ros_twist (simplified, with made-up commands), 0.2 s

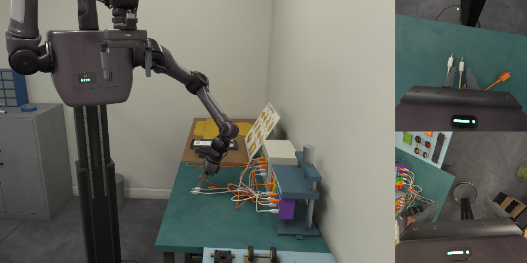R 442 36 591, 0 0 -100, 0 -100 0, 110. L 159 425 38, -19 -37 -91, -89 46 0, 24. Base. Camera 1366 -211 706, -85 44 -29, 45 89 0

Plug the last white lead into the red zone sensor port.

right_twist: {linear: {x: 0.000, y: 0.000, z: 0.000}, angular: {x: 0.00, y: 0.00, z: 0.00}}
right_gripper: {position: 0.110}
left_twist: {linear: {x: -0.020, y: -0.031, z: -0.073}, angular: {x: 0.00, y: 0.00, z: 0.00}}
left_gripper: {position: 0.024}
cmd_vel: {linear: {x: 0.000, y: 0.000}, angular: {z: 0.00}}
